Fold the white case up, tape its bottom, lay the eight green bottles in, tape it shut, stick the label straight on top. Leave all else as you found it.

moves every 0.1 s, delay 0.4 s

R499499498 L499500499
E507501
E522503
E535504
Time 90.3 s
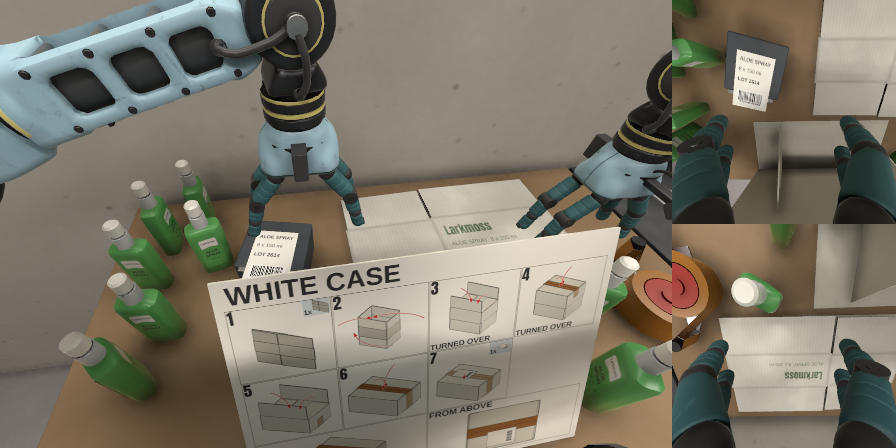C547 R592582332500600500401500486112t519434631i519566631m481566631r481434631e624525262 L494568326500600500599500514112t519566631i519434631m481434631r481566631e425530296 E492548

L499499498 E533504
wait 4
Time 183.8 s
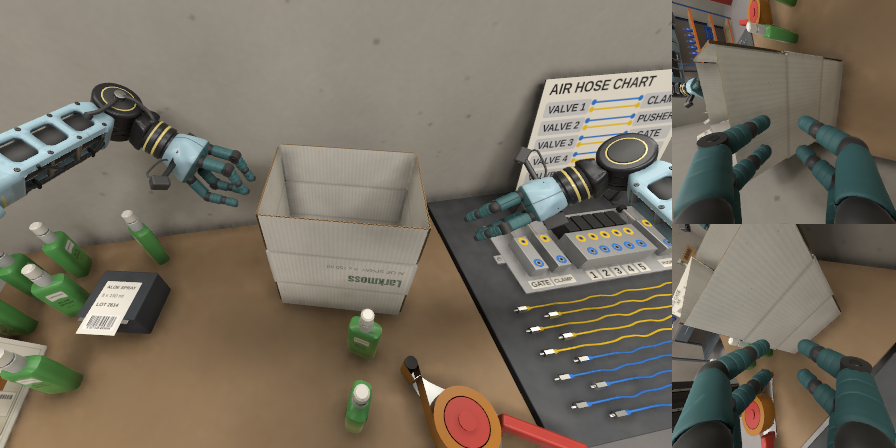C548 R567604349422563500553565554028t519478631i519522631m481523631r481478631e620571272 L457597364576564491436577508028t518522631i519478631m481478631r481522631e401554294 E500549

L500510499
R498501499497504500500
R500500498500501500500
L500499498
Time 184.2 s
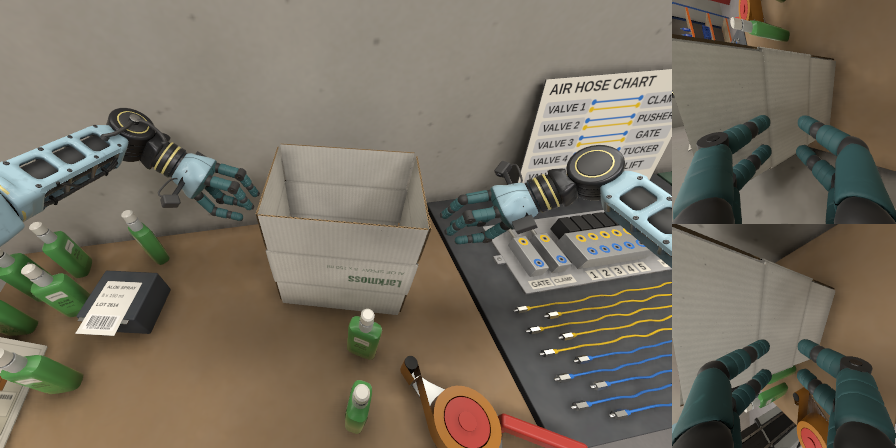C548 R559608351423564507564576507028t519478631i519522631m481523631r481478631e620571273 L457606364576564491436577508028t518522631i519478631m481478631r481522631e402557294 E500549

hold
R497502500 L502503498
R484521503 L515521497
R472539505 L528539495
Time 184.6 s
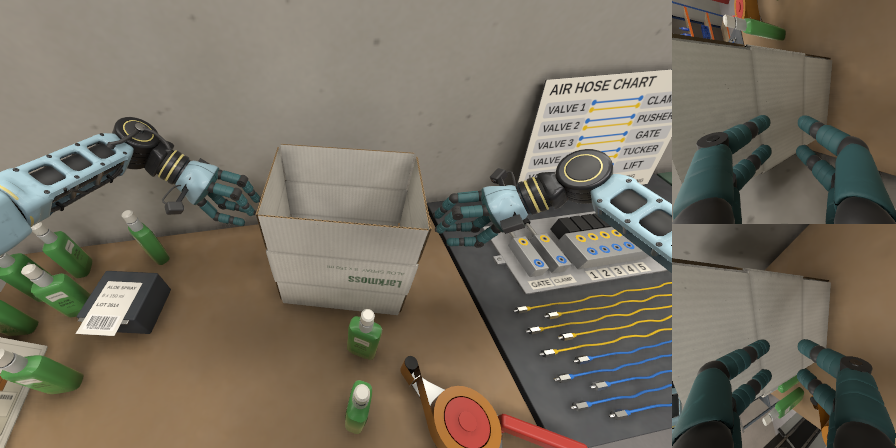C548 R557609352424564509564576492028t519478631i519522631m481523631r481478631e620571273 L458609364576564491436576508028t518522631i519478631m481478631r481522631e403558294 E500549

R470537505 L531537495500499500500
R478521504 L523521496
R488505501 L512505497500499500500
Lm500499500
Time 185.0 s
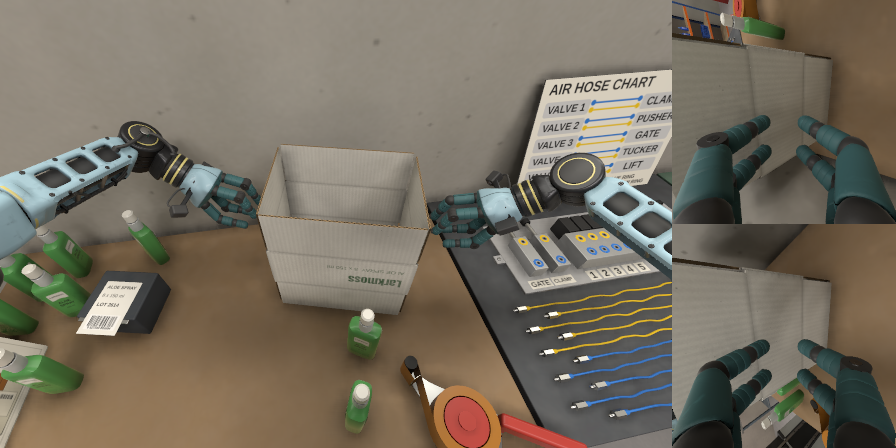C548 R553615353424564509564577492028t519478631i519522631m481523631r481478631e618574275 L462615364576564491436576508028t518522631i519478631m481478631r481522631e405561296 E500549

R496495497r500497501 L503495497
R497489499t500497501 L502489498i500496501m500495501
R498476499t500496501r500495501 L502476499i500494502
R498464499t500495502r500494502 L501463499i500493502m500493502
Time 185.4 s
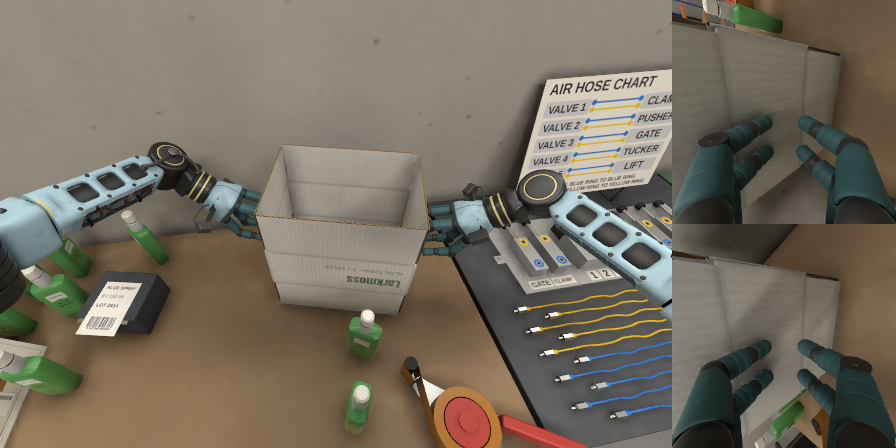C548 R548620354424564509564577492026t519480630i519522631m481523631r481481630e615577277 L467620363576564492436577507025t518522631i519481630m481482630r481522631e406563296 E500549

R498449498r500493502 L501449498i500492502m500492502
R497439498t500494502r500493502 L502438497i500492502m500491502
R497431498r500492502 L502432497i500491502
R497430498t500494501e501477511 L503430498i500490502m500490502
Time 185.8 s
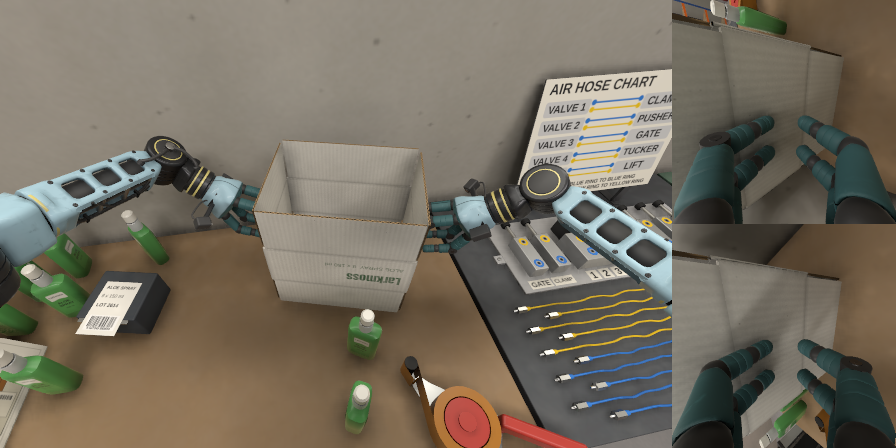C548 R548614354424565509564576492025t519481630i519522631m481523631r481481630e616575276 L467614363576564491436576507024t518522631i519482630m481482630r481522631e404560295 E500549

R497429499t500493501r500492502 L503429498e502470502
R497430499r500491502 L503429498i500489502m500489502
R497429498t500492502 L503429498
R497433498r500490502 L504433497i500489503m500489503
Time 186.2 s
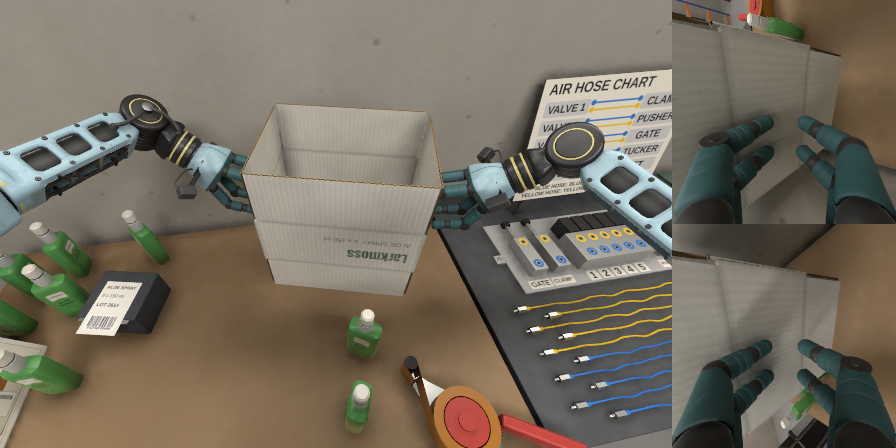C548 R548592354424565510564576492026t519480631i519522631m481523631r481481630e618568278 L467593363576565492436576507025t518522631i519481630m481481630r481522631e401552294 E500549

R496452497 L504452497i500489503
R496475498t500492502r500490502 L504474497i500488503m500489503
R495492498 Lm500488502
Li500488502
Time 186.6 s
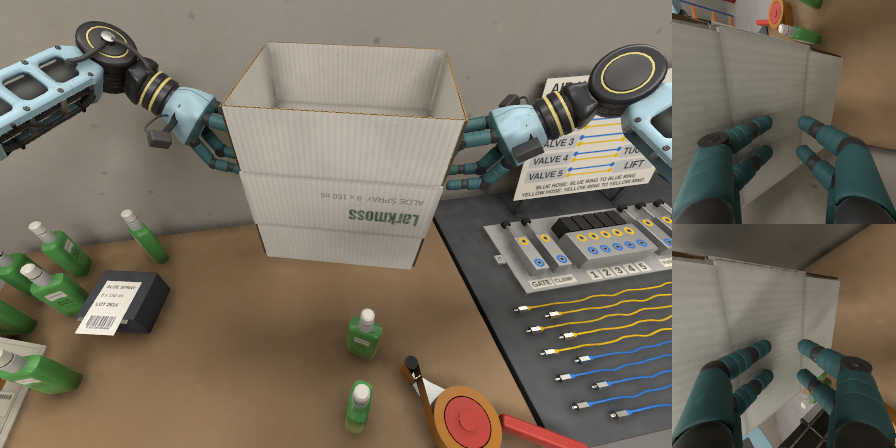C548 R548568354424565510564576492027t519479631i519522631m481523631r481480631e617560282 L467569363576565492436576507026t518522631i519480630m481480630r481522631e402541294 E500549

Rr500489502 Li500487502
R496500498500499500500t500491502
Lm500487502
Rr500488502 Li500486502
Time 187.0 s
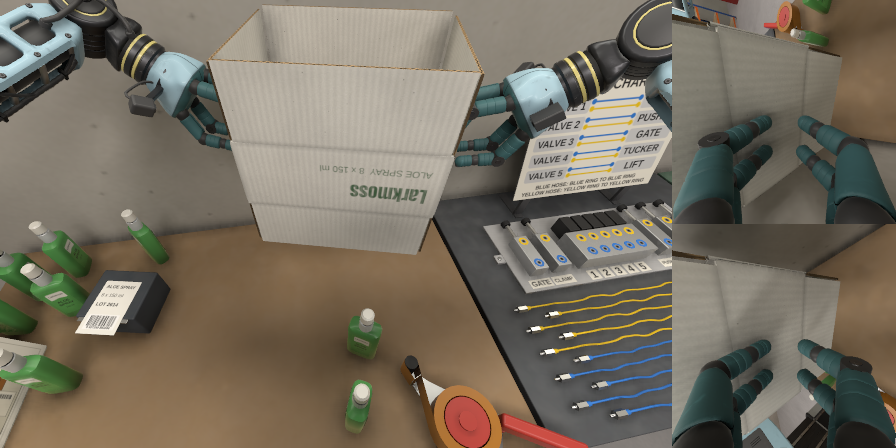C548 R548562354424565509564576492027t519479631i519522631m481523631r481480631e616558284 L467562363576564492436576507026t518522631i519480631m481479631r481522631e403539294 E500549

Lm500487502 B498501502
Rt500490502 Lm500487502 B496503504
Rr500488502 Lm500487502 B495504505
Li500486503 B494504506
Rr500488502 B493504507
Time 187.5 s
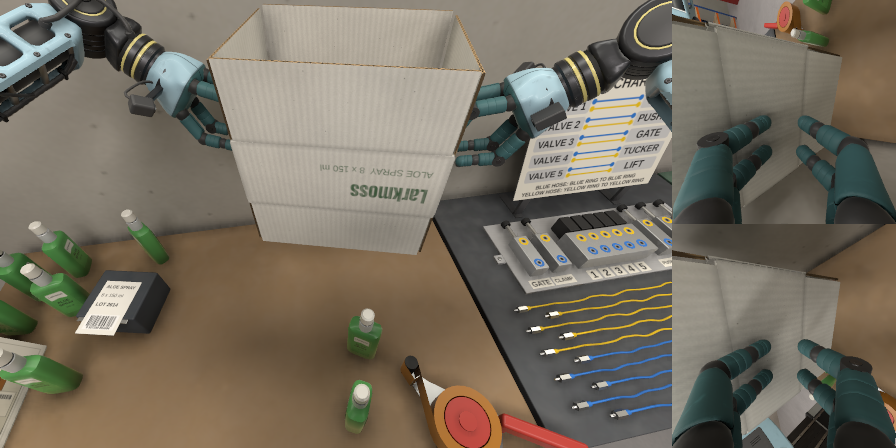C548 R548562354424564509564576492027t519479631i519522631m481523631r481479631e616558283 L467562363576564492436577507027t518522631i519479631m481479631r481522631e403539294 E500549

B492505508
Rr500487502 Lm500487502 B492506509
B491507509
Rt499490502 B491506509
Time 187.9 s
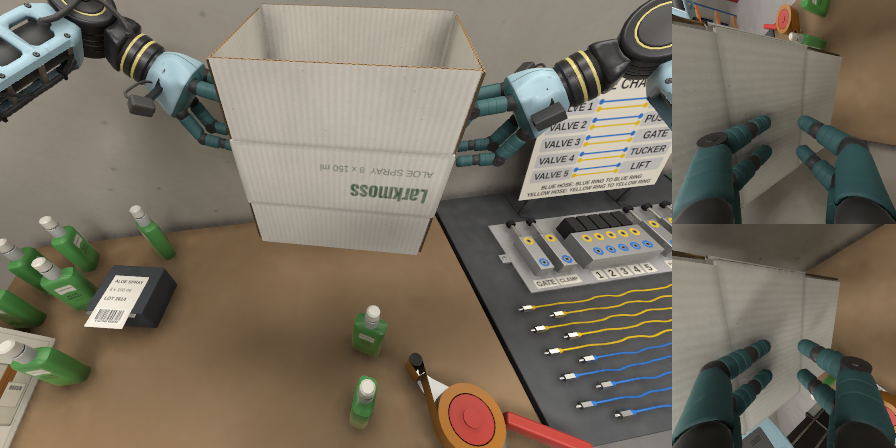C548 R548562354424564509564576492028t519479631i519522631m481523631r481479631e617558284 L467562363576564492436577507027t518522631i519479631m481479631r481522631e403539295 E500549

R494499498 Li500486502m500486502 B491506509
B492506509
Rt500490502 B492506508
Rr500487502 Li500485503 B493505507
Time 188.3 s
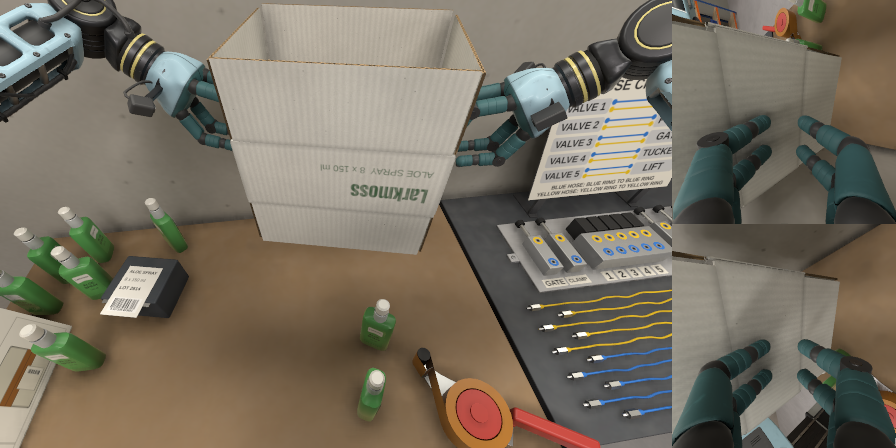C548 R548562354424564509564577492028t519478631i519522631m481523631r481479631e616558284 L466562363576564491436577507027t518522631i519479631m481478631r481522631e403539295 E500549

B494504506
B495503505
Li500485502 B496502504
Rr500486503 B498502502
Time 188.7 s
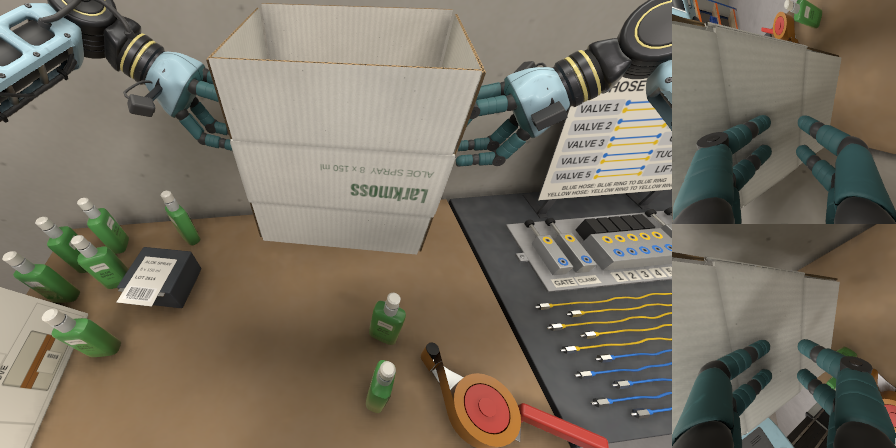C548 R548562354424564509564576492028t518478631i519522631m481523631r481478631e616558284 L466562363576564492436577507027t518522631i519478631m481478631r481522631e403539294 E500549

hold
B499501501
Lm500486503 B498501503
Li500484502 B496502504
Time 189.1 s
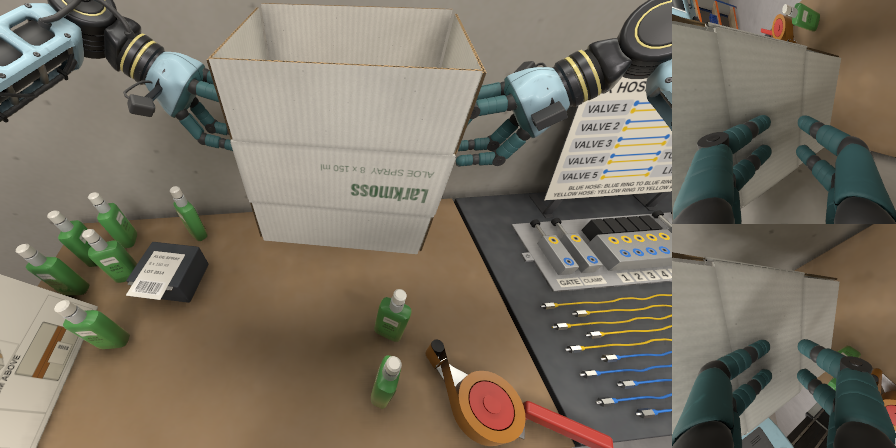C548 R548562354424564509564576492028t518478631i519522631m481523631r481478631e616558284 L466562363576564492436577507028t518522631i519478631m481478631r481522631e403539295 E500549

B495503505
B494505506
B493505507
B492506508
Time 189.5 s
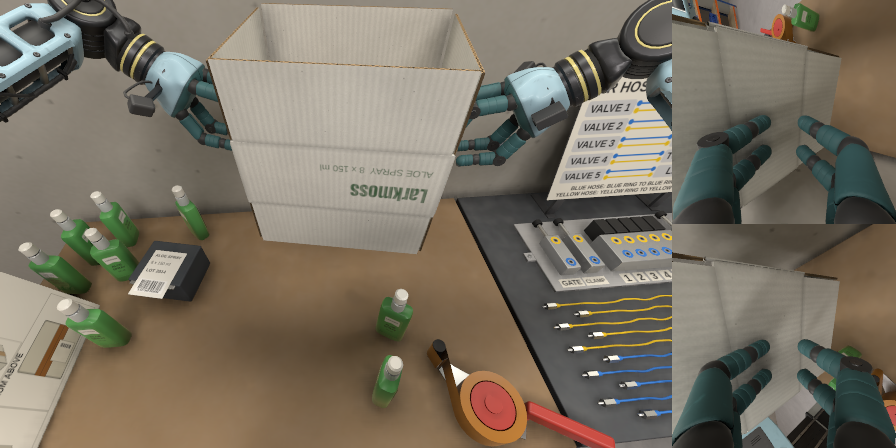C548 R548562354424564509564577492028t518478631i519522631m481523631r481478631e616558283 L466562363576564492436577507027t518522631i519479631m481478631r481522631e403539294 E500549

Rr500486502 B491506509
B491506509
Li500484502m500485502 B491506509
B492506509
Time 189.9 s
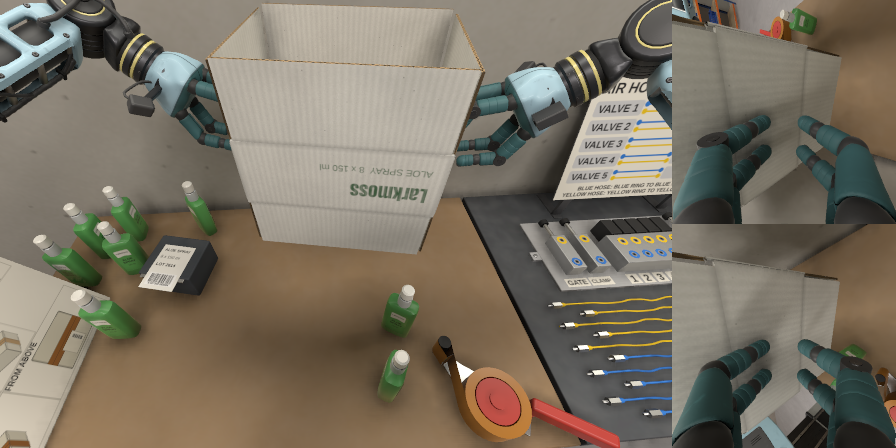C548 R548562354424564509564577492028t518478631i519522631m481523631r481478631e616558284 L466562363576564492436577507028t518522631i519478631m481478631r481522631e403539294 E500549

Rt501491501 B492506509
B492505508
Li500484502 B493505507
B494504506
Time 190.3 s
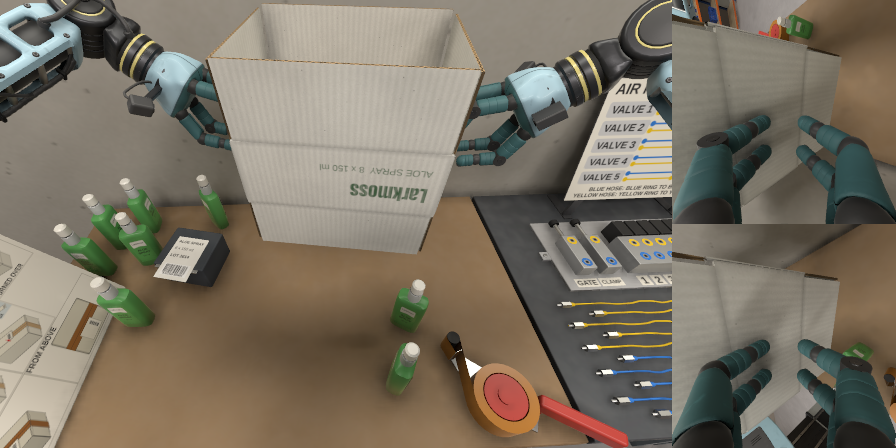C548 R548562354424564509564577492028t518478631i519522631m481523631r481478631e617558284 L466562363576564492436577507028t518522631i519478631m481478631r481522631e403539295 E500549

B496503505
Lm500486502 B497502503
Rr500486501
B499501501
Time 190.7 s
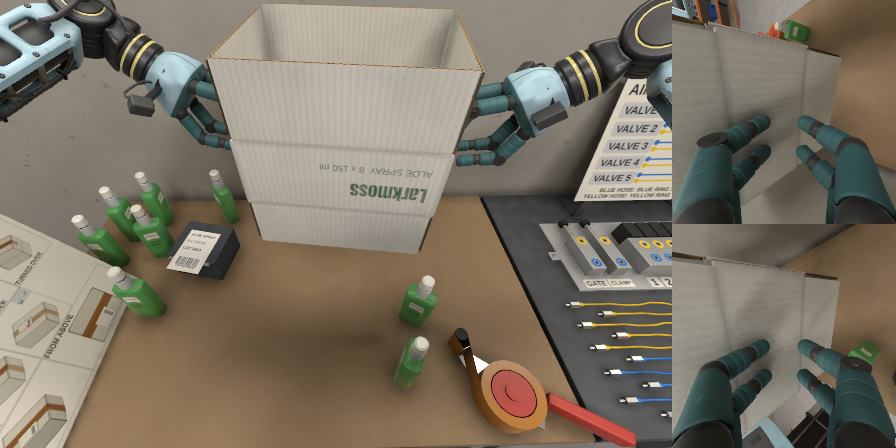C548 R548562354424564509564577492028t519478631i519522631m481523631r481478631e616558284 L466562363576564492436577507028t518522631i519478631m481478631r481522631e403539295 E500549

B499501502
Rt500491502r500486502 Li500484502 B497502503
Rt500499500i500497499m500497499r500499500 B496503504
Rt500504499i500491498m500491498r500507499 B494504505
